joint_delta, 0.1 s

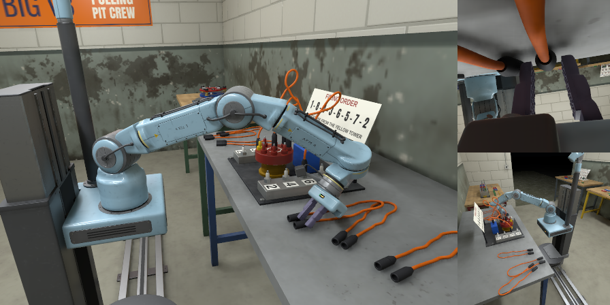R joints 28 64 4 57 -67 122 -67, 535 -311 871, -70 -6 -72, 8 -100 0, 27. Torso joints 491. Base. Camera 196 -946 1297, 21 92 -33, 97 -23 -3

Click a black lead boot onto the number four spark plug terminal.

R502505501498503493505500 B500500500
